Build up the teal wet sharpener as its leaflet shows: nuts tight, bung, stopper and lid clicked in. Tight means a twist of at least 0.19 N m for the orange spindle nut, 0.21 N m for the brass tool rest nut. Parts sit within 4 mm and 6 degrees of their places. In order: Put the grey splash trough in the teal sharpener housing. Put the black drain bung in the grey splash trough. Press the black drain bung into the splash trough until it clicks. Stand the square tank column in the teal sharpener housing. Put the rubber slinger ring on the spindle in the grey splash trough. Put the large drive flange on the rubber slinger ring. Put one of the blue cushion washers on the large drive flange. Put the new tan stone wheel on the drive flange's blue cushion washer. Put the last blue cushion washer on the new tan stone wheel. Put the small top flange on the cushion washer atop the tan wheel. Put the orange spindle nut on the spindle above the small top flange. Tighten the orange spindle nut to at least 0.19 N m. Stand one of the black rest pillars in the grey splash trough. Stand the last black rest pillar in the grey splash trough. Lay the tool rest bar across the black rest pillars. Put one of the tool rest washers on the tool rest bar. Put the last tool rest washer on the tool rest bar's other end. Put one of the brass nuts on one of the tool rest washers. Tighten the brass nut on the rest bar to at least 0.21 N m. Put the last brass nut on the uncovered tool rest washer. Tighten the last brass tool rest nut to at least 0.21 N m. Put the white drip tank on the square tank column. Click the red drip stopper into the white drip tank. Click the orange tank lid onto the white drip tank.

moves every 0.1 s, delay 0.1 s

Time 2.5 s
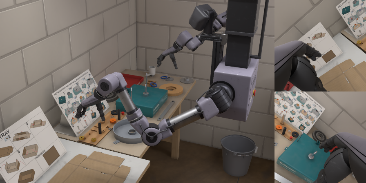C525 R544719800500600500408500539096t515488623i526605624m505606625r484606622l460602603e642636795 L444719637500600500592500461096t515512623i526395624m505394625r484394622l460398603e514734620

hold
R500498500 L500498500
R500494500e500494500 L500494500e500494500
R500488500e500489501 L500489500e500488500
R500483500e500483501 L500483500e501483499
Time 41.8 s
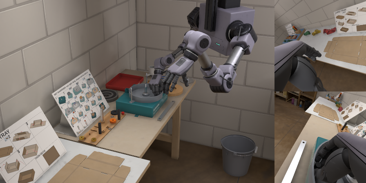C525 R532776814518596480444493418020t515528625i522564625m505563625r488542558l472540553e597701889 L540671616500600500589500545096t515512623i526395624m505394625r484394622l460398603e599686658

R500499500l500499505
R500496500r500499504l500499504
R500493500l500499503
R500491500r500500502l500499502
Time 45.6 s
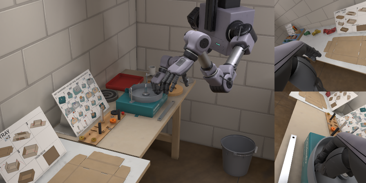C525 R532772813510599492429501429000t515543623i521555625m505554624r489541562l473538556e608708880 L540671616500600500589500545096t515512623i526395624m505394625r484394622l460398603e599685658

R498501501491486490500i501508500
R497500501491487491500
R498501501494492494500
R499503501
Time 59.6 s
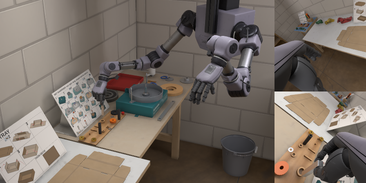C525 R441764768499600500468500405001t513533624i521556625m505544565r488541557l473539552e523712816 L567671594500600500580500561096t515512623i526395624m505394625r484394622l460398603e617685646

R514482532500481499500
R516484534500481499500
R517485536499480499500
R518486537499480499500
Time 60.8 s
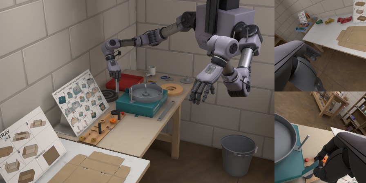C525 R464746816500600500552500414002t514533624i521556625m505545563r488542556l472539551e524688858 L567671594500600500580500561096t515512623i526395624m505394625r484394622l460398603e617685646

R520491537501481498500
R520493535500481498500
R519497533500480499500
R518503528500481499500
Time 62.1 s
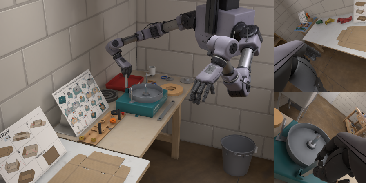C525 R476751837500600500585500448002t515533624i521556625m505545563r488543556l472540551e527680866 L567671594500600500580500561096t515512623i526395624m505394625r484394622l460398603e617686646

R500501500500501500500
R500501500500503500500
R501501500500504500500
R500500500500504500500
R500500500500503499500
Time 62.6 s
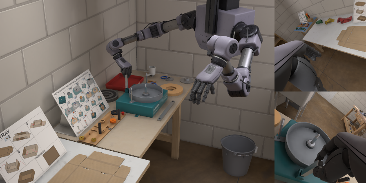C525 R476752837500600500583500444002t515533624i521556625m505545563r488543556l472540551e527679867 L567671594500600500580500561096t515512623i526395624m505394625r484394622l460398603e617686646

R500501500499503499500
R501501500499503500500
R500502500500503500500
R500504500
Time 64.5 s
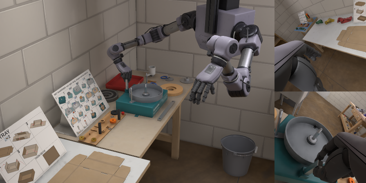C525 R477760837501600500580499439003t514533624i521556626m505545563r488543556l472540551e529687864 L567671594500600500580500561096t515512623i526395624m505394625r484394622l460398603e617686646

hold
Rt500499500i500500499
Rt500499500i500501500
Rt501495500i501506500m500500501r500499501l500500501
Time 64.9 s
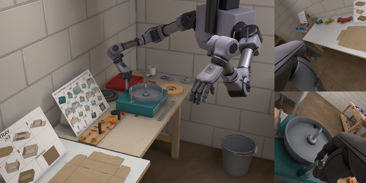C525 R477760837501600500580499439006t514531624i521558625m505545563r488543556l472540551e529687864 L567671594500600500580500561096t515512623i526395624m505394625r484394622l460398603e617686646

Rt501491500i501511500m500499505r500498505l500499504
Rt500489500i501512500m500498507r500499505l500499504
Rt500489500i501512500m500498508r500499505l500499504
Rt500489500i501511500m500500506r500499505l500499504
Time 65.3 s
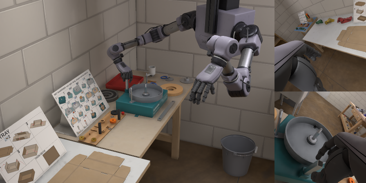C525 R477760837501600500580499439022t515520624i523571626m505543570r488541561l473539555e529687864 L567671594500600500580500561096t515512623i526395624m505394625r484394622l460398603e617686646

Rt500489500i501511500m500501504r500499505l500499504
Rt500488500i501511500l500499503
Rt500489500i501511500
Rt500493500m500500501
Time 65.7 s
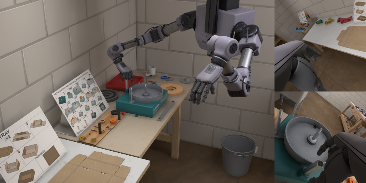C525 R477760837501600500580499439043t515506624i524585626m505544573r489540566l473538559e529687864 L567671594500600500580500561096t515512623i526395624m505394625r484394622l460398603e617686646

Rt500498500
Ri500501500
hold
R500495500
R500487500
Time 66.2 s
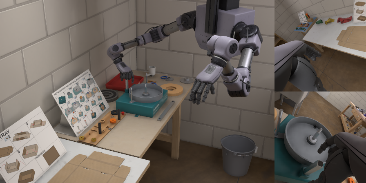C525 R477760837501600500580499439047t515504624i524588626m505543574r489541566l473538559e529686864 L567671594500600500580500561096t515512623i526395624m505394625r484394622l460398603e617686646

R499482500500501500500
R498482500500503499500
R495488498500507498500
R490496496500512499500
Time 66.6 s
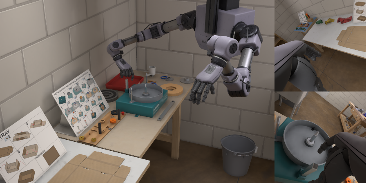C525 R476753837502600500578499437047t515504624i524588626m505543574r489541566l473538559e527680867 L567671594500600500580500561096t515512623i526395624m505394625r484394622l460398603e617686646

R485507496500516500500
R480519497500518500500
R477527497499518501500
R477529498500517502500
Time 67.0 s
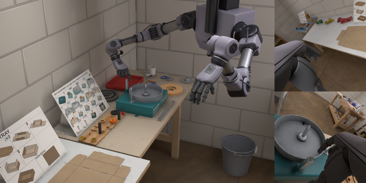C525 R469758835503600499560498420047t515504624i524588626m505543574r489541566l473538559e526688860 L567671594500600500580500561096t515512623i526395624m505394625r484394622l460398603e617686646

R481526500501513502500
R486520500501509501500
R491512500501505501500
hold
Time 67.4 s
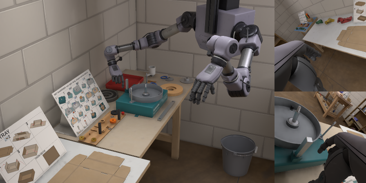C525 R462767835501600499546498411047t515504624i524588626m505543574r489541566l473538559e522694851 L567671594500600500579500561096t515512623i526395624m505394625r484394622l460398603e617686646

hold
hold
hold
Rt500499500i500501500m500500501
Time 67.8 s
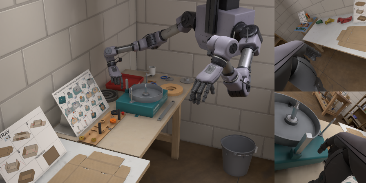C525 R461768835501600500545499411047t515504624i524588626m505543574r489541566l473538559e522694851 L567671594500600500580500561096t515512623i526395624m505394625r484394622l460398603e617686646

Rt500496501i501506501m500501514
Rt500490500i501510500m500512534
Rt500486499i501511500m500542547
Rt500488498i501510498m500555535
Ri501507498m500550516
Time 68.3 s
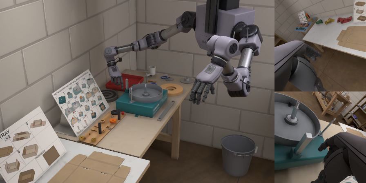C525 R461768835501600500545499411076t515492624i525601626m505566618r489541566l473538559e522694851 L567671594500600500580500561096t515512623i526395624m505394625r484394622l460398603e617686646

Rm500525502
Rm500512500
hold
B502501506
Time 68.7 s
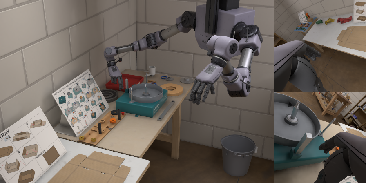C525 R461768835501600500545499411096t515488623i525601626m505605625r489541566l473538559e522694851 L567671594500600500580500561096t515512623i526395624m505394625r484394622l460398603e617686646

B507503521
B512506538
B516508550
B517509552
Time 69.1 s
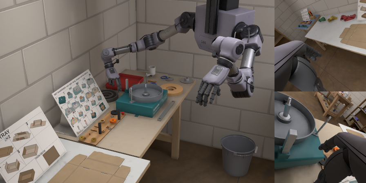C525 R455768819500600500552499414096t515488623i525601626m505606625r489541566l473538559e513694837 L578671587500600500575500566096t515512623i526395624m505394625r484394622l460398603e627686642

B514507542
B508504523
hold
hold
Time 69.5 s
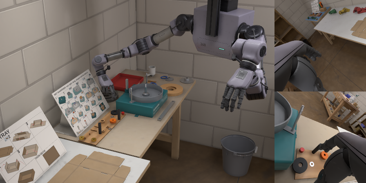C525 R448768796501600500560500420096t515488623i525601626m505606625r489541566l473538559e506694823 L595671578500600500567500574096t515512623i526395624m505394625r484394622l460398603e635686639

hold
hold
hold
hold
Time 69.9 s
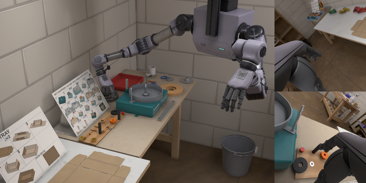C525 R449768797501600500560499420096t515488623i525601626m505606625r489541566l473538559e506694824 L595671579500600500568500574096t515512623i526395624m505394625r484394622l460398603e635686639

R503507498500504500500t500502501i500501500m500498500
R507515497500508500500t500505501i500497499m500494500
R513523495500511500500t500508501i499494499m500491500
R514526494500513500500t500511501i499491499m500489500
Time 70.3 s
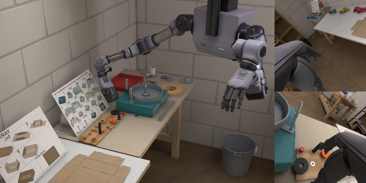C525 R451773796501600500552500414093t515491624i525597626m505601625r489541566l473538559e509696827 L595671579500600500568500574096t515512623i526395624m505394625r484394622l460398603e635686639

R514526494500514500500t500512501i500496500m500489500
R513523495500513501500i500495500m500495500
R510517497500510501500i500496500m500495500
R507512498499507501500t500499498i500499500m500499500
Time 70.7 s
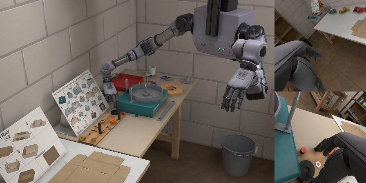C525 R457783794500600500535500406072t515504625i524591625m505591625r489541566l473538559e515699832 L595671579500600500568500574096t515512623i526395624m505394625r484394622l460398603e635685639

R503506498t500503501i500494501m500493500r500500499
R501502499500501500500t500498499i500499500m500499500r500500501
Rt500500499i500499500
Rt500509500i500497500m500497500r500500499l500500499
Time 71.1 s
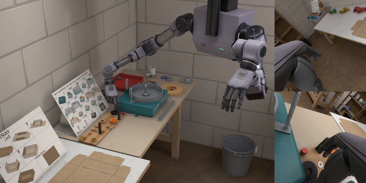C525 R458785794500600500532500405070t515504625i524588625m505588625r489540566l473538559e516699832 L595671579500600500568500574096t515512623i526395624m505394625r484394622l460398603e635686639

R500501500t500501500i500501500m500501500r500499500l500500501
R500508500t500499500
R500515500r500500501l500500501
R500519500
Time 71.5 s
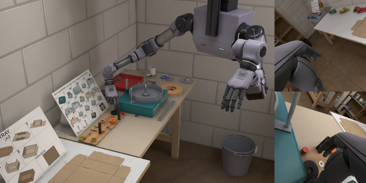C525 R458788794500600500532500405069t515505625i524589625m505589625r489540566l473538560e516701829 L595671579500600500568500574096t515512623i526395624m505394625r484394622l460398603e635686639

R500519500
R500517500
R500514500
R500510500
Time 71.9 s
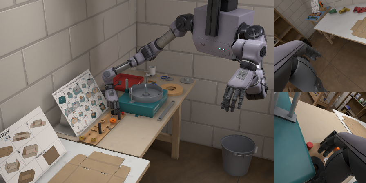C525 R458795794500600500532500405070t515504624i524589625m505589625r489540566l473538560e515705822 L595671579500600500568500574096t515512623i526395624m505394625r484394622l460398603e635686639

R500507500
hold
R500501499
R500501500
hold
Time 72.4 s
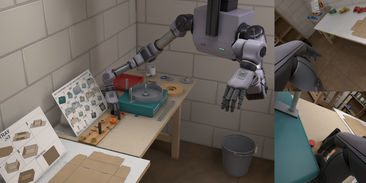C525 R458797794500600500532500405070t515504624i524589625m505589625r489540566l473538560e514706820 L595671579500600500568500574096t515512623i526395624m505394625r484394622l460398603e635686639

Rt500502500i500498500m500498500
Rt500505500i500495500m500495500
hold
Rt500505500i500495500m500495501
Rt500504500i500495500m500495500
Rt500504500i500495500m500495500
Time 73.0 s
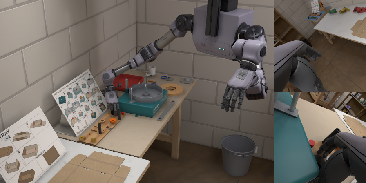C525 R458797793500600500532500405060t515509624i524584625m505585625r489540566l473538560e514706820 L595671579500600500568500574096t515512623i526395624m505394625r484394622l460398603e635686639

Rt500504500i500495500m500495500
Rt500504500i500495500m500495500
Rt500499500m500495500
Rt500501500i500499500m500500501
Rt500506500i500498500m500499500r500500499l500500499
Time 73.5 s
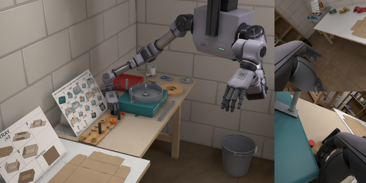C525 R458797793500600500532500405053t515512625i523580625m505580625r489540566l473538560e514706820 L595671579500600500568500574096t515512623i526395624m505394625r484394622l460398603e635686639

Rt501511499i500497499m500498499r500500497l500500497
Rt501513499i500495500m500496499
R500497500m500495499r500500497
R500494501t501511499i499493500m500493499r500500497l500500498
R499491501l500500498
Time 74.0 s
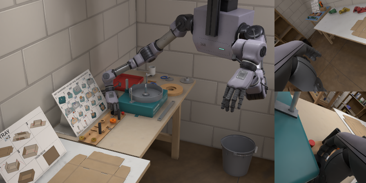C525 R458796794500600500532500405050t515514624i523580626m505580625r489540562l473538557e515705821 L595671579500600500568500574096t515512623i526395624m505394625r484394622l460398603e635686639

R499489499r500500497l500500498
R498486499499502500500t500512498r500500497l500500498
R496483498499504499500
R493478496499506499500r500501497l500501498
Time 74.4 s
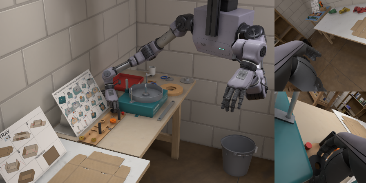C525 R457791793500600499530499405050t515514624i523579626m505579625r489540559l473538554e515703827 L595671579500600500568500574096t515512623i526395624m505394625r484394622l460398603e635685639

R492473491499508500500
R493472486500510500500
R496472481501512499500t502511499r500501499l500501498
R499474476501512499500
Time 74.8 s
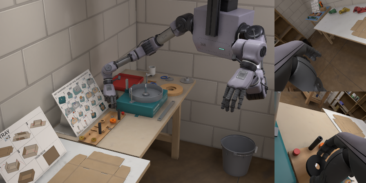C525 R454780789501600500518500402050t514515624i523579626m505579625r488541557l473539553e515696835 L595671579500600500568500574096t515512623i526395624m505394625r484394622l460398603e635685639

R501477474501512500500
R503479472501512500500
R505478471500512500500
R506480472500512501500
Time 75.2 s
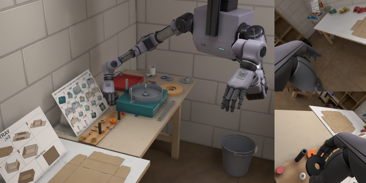C525 R455770777501600502500502400050t515514624i523579626m505579625r488542556l472540551e516692841 L595671579500600500568500574096t515512623i526395624m505394625r484394622l460398603e635686639

R507481473500512501500
R509480473500513500500
R510480474499513500500
R512480475499512500500
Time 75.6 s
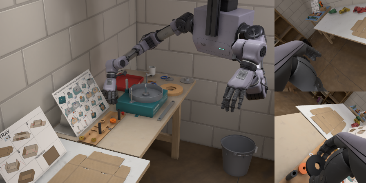C525 R458761766501600502482502402050t515514624i523579626m505579625r488542556l472540551e518692843 L595671579500600500568500574096t515512623i526395624m505394625r484394622l460398603e635686639

R513480476500512500500
R514480477500512500500
R515480479500512500500
R515480481500512500500t500511499r500501499l500501500
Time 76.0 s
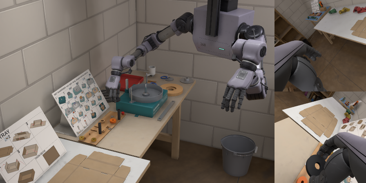C525 R464753756501600501465502406050t515514624i523579626m505579625r488542556l472540551e521696842 L595671579500600500568500574096t515512623i526395624m505394625r484394622l460398603e635686639

R514481482499512500500
R512484486499510501500
R510487490499508501500
R508490493500506500500
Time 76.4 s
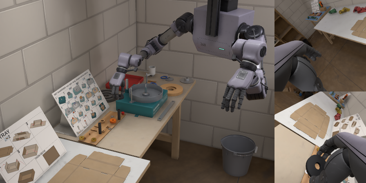C525 R470745749500600500450500414050t515514624i523579626m505579625r488543555l472540551e525702839 L595671579500600500568500574096t515512623i526395624m505394625r484394622l460398603e635686639

R505494495500504500500
R502497497
hold
hold
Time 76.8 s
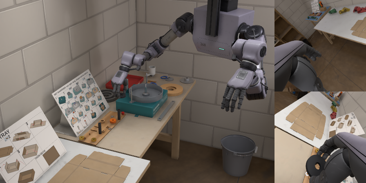C525 R472742747500600500446500416050t515514624i523579626m505579625r488543555l472541551e527704838 L595671579500600500568500574096t515512623i526395624m505394625r484394622l460398603e635686639

R500500500
B499500499
B492500491
B479500475
B464501458
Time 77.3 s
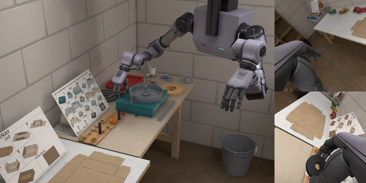C525 R473742751500600500444500417050t515514624i523579626m505579625r488543555l472541551e532704843 L593670580500600500569500572096t515512623i526395624m505394625r484394622l460398603e634685641

B453502445
B446503436
B443503432
B444503434
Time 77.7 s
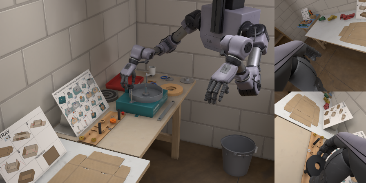C525 R489742790500600500431500428050t515514624i523579626m505579625r488543555l472541551e564704872 L578671601500600500580500560096t515512623i526395624m505394625r484394622l460398603e628685655

B452502444
B463502456
B477501472
B491500488
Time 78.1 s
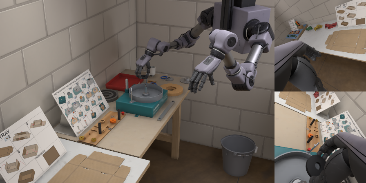C525 R509743822500600500421500439050t515514624i523579626m505579625r488543555l472541551e592704890 L568671622501600500588499547096t515512623i526395624m505394625r484394622l460398603e626685666

hold
hold
hold
hold
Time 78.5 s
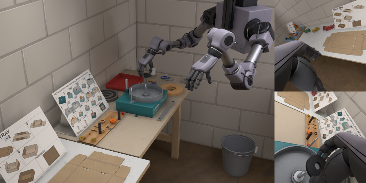C525 R510742824500600500420500440050t515514624i523579626m505579625r488543555l472541551e592704890 L567671623500600500589500546096t515512623i526395624m505394625r484394622l460398603e626686666

hold
R500501500
R500504500
R499508499
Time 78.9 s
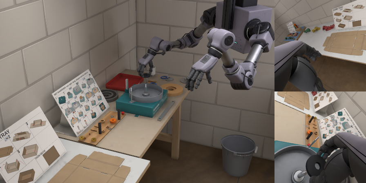C525 R510743824500600500420500440050t515514624i523579626m505579625r488543555l472541551e593705889 L567671623500600500589500546096t515512623i526395624m505394625r484394622l460398603e626686666

R499514498
R499518498
R499519499
R499517499
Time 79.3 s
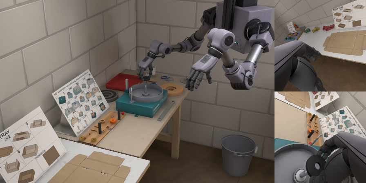C525 R510750823500600500420500440050t515514624i523579626m505579625r488543555l472541551e596711883 L567671623500600500589500546096t515512623i526395624m505394625r484394622l460398603e626686666

R500514500
R500509500
R500505501
hold
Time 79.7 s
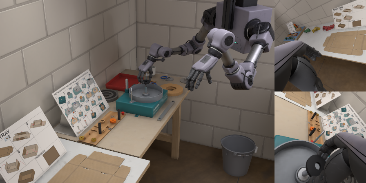C525 R509754823500600500420500440050t515514624i523579626m505579625r488543555l472541551e598714881 L567671623500600500589500546096t515512623i526395624m505394625r484394622l460398603e626686666

hold
hold
R500501500498500500500
R500502500497500500500
R500503501497500500500
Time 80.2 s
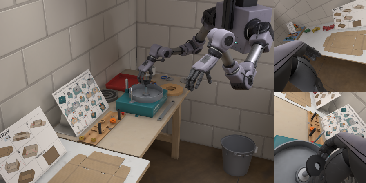C525 R510755823500600498420499440050t515514624i523579626m505579625r488543555l472541551e598713882 L567671623500600500589500546096t515512623i526395624m505394625r484394622l460398603e626686666

R500503501497500500500
R500505501
R500507500
R501508499
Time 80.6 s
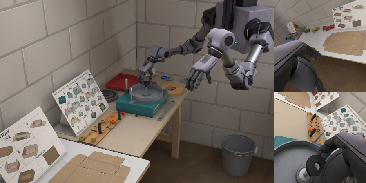C525 R510757824500600495420497440050t515514624i523579626m505579625r488543555l472541551e599713882 L567671623500600500589500546096t515512623i526395624m505394625r484394622l460398603e626686666

R500508500
R500509500
R500509500
R500508500
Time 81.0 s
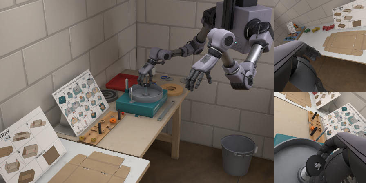C525 R510761823500600495420497440050t515514624i523579626m505579625r488543555l472541551e600715880 L567671623500600500589500546096t515512623i526395624m505394625r484394622l460398603e626686666

R500508500
R500512500
R500518500
R500521500t502513499i500494499
